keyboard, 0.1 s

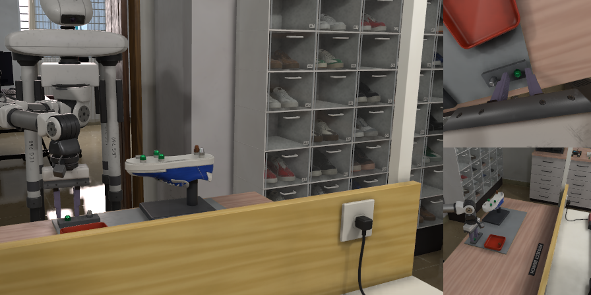R -393 436 1218, 0 100 0, -93 0 -37, 34. Camera 479, 0 21 98, 100 -1 0

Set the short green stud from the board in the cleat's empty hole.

> f1 x7
